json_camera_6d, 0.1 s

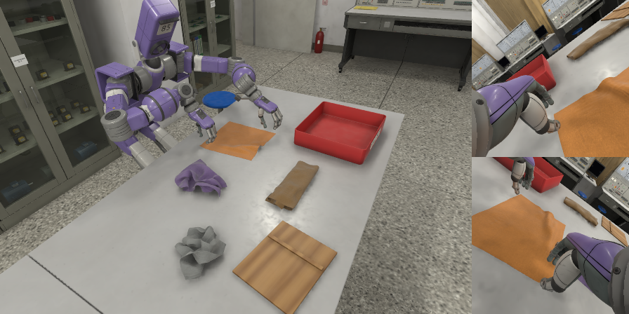R -131 -90 1328, -6 74 67, 86 38 -35, 38, tips 15 20 124, 21 73 125, 4 74 125, -13 73 121. L 156 -143 1383, 19 85 50, -83 -14 54, 36, tips 15 -22 124, 21 -73 126, 4 -74 126, -13 -72 122. Base. Camera 1543, -4 -81 -59
{"right": {"position": [-0.131, -0.090, 1.328], "rotation": [0.511, -0.553, 0.658, 0.857, 0.381, -0.346], "gripper": 0.038, "thumb": [0.015, 0.020, 0.124], "index": [0.021, 0.073, 0.125], "middle": [0.004, 0.074, 0.125], "ring": [-0.013, 0.073, 0.121]}, "left": {"position": [0.156, -0.143, 1.383], "rotation": [-0.526, 0.514, -0.677, -0.830, -0.135, 0.542], "gripper": 0.036, "thumb": [0.015, -0.022, 0.124], "index": [0.021, -0.073, 0.126], "middle": [0.004, -0.074, 0.126], "ring": [-0.013, -0.072, 0.122]}, "base": [0.000, 0.000, 0.000]}

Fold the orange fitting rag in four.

{"right": {"position": [-0.098, -0.077, 1.312], "rotation": [0.492, -0.544, 0.680, 0.870, 0.331, -0.365], "gripper": 0.038, "thumb": [0.015, 0.020, 0.124], "index": [0.021, 0.073, 0.125], "middle": [0.004, 0.074, 0.125], "ring": [-0.013, 0.074, 0.121]}, "left": {"position": [0.121, -0.153, 1.401], "rotation": [-0.526, 0.512, -0.680, -0.843, -0.204, 0.498], "gripper": 0.039, "thumb": [0.015, -0.020, 0.125], "index": [0.021, -0.074, 0.126], "middle": [0.004, -0.074, 0.126], "ring": [-0.013, -0.074, 0.122]}, "base": [0.000, 0.000, 0.000]}
